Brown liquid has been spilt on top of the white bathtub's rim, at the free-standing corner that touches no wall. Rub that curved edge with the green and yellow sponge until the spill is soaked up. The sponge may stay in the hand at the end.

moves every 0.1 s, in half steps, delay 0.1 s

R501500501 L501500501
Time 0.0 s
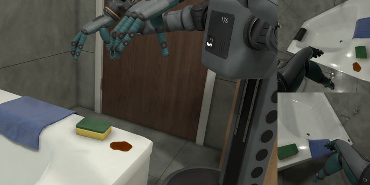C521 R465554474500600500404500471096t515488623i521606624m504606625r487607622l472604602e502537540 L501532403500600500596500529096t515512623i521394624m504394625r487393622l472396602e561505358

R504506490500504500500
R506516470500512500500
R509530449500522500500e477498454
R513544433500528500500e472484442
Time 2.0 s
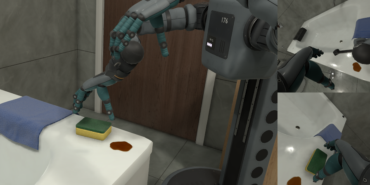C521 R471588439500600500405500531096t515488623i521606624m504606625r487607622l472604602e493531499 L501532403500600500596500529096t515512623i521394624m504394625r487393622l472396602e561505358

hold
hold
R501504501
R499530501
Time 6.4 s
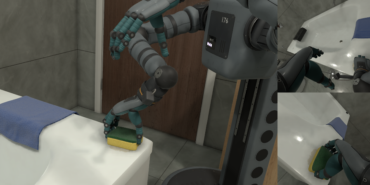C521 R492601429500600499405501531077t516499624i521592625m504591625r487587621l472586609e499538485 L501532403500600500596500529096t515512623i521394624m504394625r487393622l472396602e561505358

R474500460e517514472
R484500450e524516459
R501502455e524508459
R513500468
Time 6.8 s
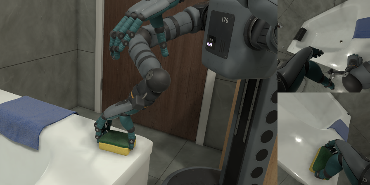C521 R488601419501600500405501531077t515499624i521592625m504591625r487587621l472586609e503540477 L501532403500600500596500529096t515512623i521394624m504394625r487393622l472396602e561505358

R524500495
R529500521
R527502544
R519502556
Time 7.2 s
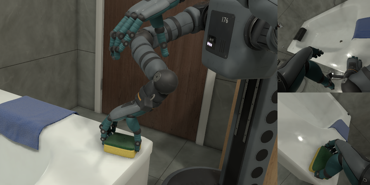C521 R493601422500600499405500531077t516499624i521592625m504591625r487587621l472586609e502541479 L501532403500600500596500529096t515512623i521394624m504394625r487393622l472396602e561505358

R505502554e479492538
R490502537e481480526
R478500512e492486509
R470490494
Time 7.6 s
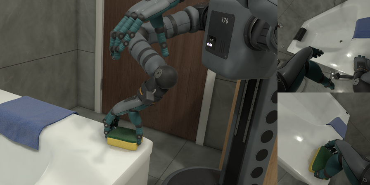C521 R492601429500600499405501531077t516499624i521592625m504591625r487587621l472586609e499538485 L501532403500600500596500529096t515512623i521394624m504394625r487393622l472396602e561505358

R469458498
R467434515
R459438541
R454456556
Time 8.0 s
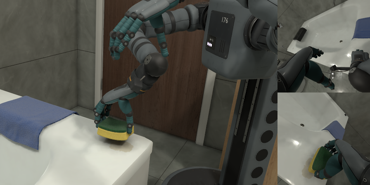C521 R484590433500600499405501531077t516499624i521592625m504591625r487587621l472586609e495531490 L501532403500600500596500529096t515512623i521394624m504394625r487393622l472396602e561505358

R462474550
R477486533
R491494516
hold
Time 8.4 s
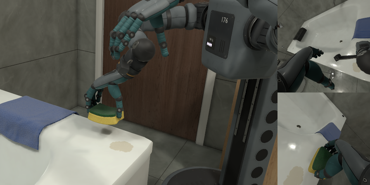C521 R478586440500600499405501531077t515499624i521592625m504591625r487587621l472586609e493528499 L501532403500600500596500529096t515512623i521394624m504394625r487393622l472396602e561505358

hold
hold
hold
hold
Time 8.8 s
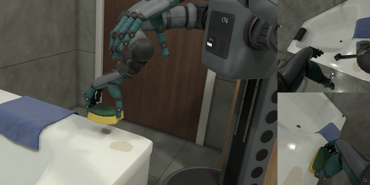C521 R478586440500600499405501531077t515499624i521592625m504591625r487587621l472586609e493528498 L501532403500600500596500529096t515512623i521394624m504394625r487393622l472396602e561505358

hold
hold
hold
hold
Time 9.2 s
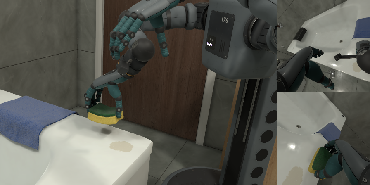C521 R478587440500600499405501531077t515499624i521592625m504591625r487587621l472586609e493528498 L501532403500600500596500529096t515512623i521394624m504394625r487393622l472396602e561505358

R500498503
hold
hold
hold
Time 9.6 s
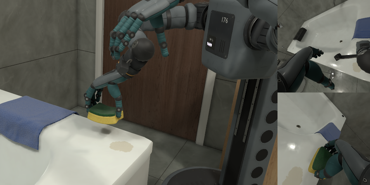C521 R478586440500600499405501531077t515499624i521592625m504591625r487587621l472586609e493528499 L501532403500600500596500529096t515512623i521394624m504394625r487393622l472396602e561505358

hold
hold
hold
hold
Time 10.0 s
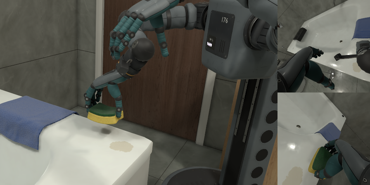C521 R478586440500600499405501531077t515499624i521592625m504591625r487587621l472586609e493528499 L501532403500600500596500529096t515512623i521394624m504394625r487393622l472396602e561505358

done
